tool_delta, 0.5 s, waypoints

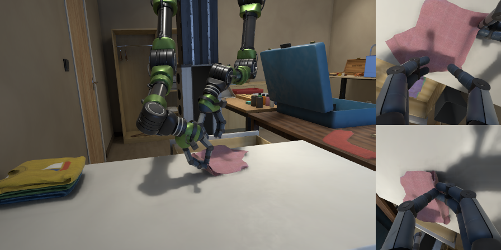R 40 309 734, 40 89 19, -87 44 -21, 0, tips 0 -7 144, 12 4 145, -12 2 146. L 81 254 870, 6 99 -15, -84 -3 -54, 34, tips 0 26 145, 12 -25 147, -12 -25 146. Base. Camera 1149, -1 24 97, 100 4 0

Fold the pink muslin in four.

R501501501t500521488i500485492m500481490 L565471510494489482501t500500500i500499500m500499500 B499499500
